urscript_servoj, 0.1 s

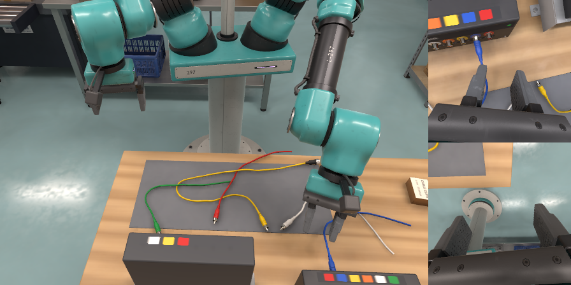R joints 1 25 111 -28 47 18, 564 -348 978, 0 0 -100, 0 -100 0, 94. L joints -14 65 63 -19 26 -7, 878 40 886, 49 -28 -83, -50 -86 -1, 38. Camera 1145 -199 1425, -69 8 -72, 12 99 0
servoj([0.0250, 0.4319, 1.9327, -0.4826, 0.8283, 0.3137]) # right
rq_move(0) # right
servoj([-0.2434, 1.1265, 1.0950, -0.3285, 0.4477, -0.1145]) # left
rq_move(152) # left

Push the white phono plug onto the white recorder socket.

servoj([-0.2361, 1.1201, 1.0654, -0.0462, 0.5329, -0.5647]) # left
